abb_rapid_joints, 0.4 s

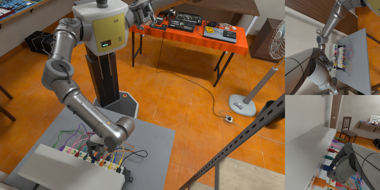R joints 86 48 -103 54 -96 102 -3, 680 -430 175, 23 -36 -90, -85 -52 -1, 1, tips 16 37 134, 17 61 135, 7 49 68, -11 46 60. L joints 103 64 -44 134 107 -70 -3, 445 31 566, 51 0 -86, 13 99 8, 16, tips 16 -28 122, 17 -74 123, 7 -47 80, -11 -44 71. Torso joints 767. Base. Camera 998 -435 923, -50 42 -76, 60 80 4
T_ROB_R: MoveAbsJ [85.5,47.9,-103.4,53.9,-95.9,101.7,-2.5], vmax, fine, tool0;
T_ROB_R: g_MoveTo 1.4;
T_ROB_R: Set_thumb [16.3,37.0,133.9];
T_ROB_R: Set_index [17.3,60.7,135.5];
T_ROB_R: Set_middle [7.1,48.6,67.8];
T_ROB_R: Set_ring [-11.2,46.3,59.9];
T_ROB_L: MoveAbsJ [102.9,63.5,-44.0,133.8,106.7,-70.5,-3.4], vmax, fine, tool0;
T_ROB_L: g_MoveTo 16.4;
T_ROB_L: Set_thumb [16.0,-28.2,121.7];
T_ROB_L: Set_index [17.5,-74.2,123.3];
T_ROB_L: Set_middle [6.7,-47.3,79.7];
T_ROB_L: Set_ring [-10.6,-43.8,71.0];
Set_torso [767.0];
Set_base [0.0,0.0,0.0];

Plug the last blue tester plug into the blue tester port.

T_ROB_R: MoveAbsJ [85.3,47.6,-103.5,52.0,-96.2,101.3,-4.1], vmax, fine, tool0;
T_ROB_R: g_MoveTo 0.0;
T_ROB_R: Set_thumb [17.3,63.0,122.9];
T_ROB_R: Set_index [23.3,33.2,122.5];
T_ROB_R: Set_middle [7.1,47.7,68.4];
T_ROB_R: Set_ring [-11.1,46.4,59.9];
T_ROB_L: MoveAbsJ [102.9,63.3,-44.1,133.6,106.5,-70.5,-3.4], vmax, fine, tool0;
T_ROB_L: g_MoveTo 16.9;
T_ROB_L: Set_thumb [16.0,-28.4,121.8];
T_ROB_L: Set_index [17.9,-73.2,123.3];
T_ROB_L: Set_middle [6.7,-47.4,79.8];
T_ROB_L: Set_ring [-10.6,-43.8,70.3];
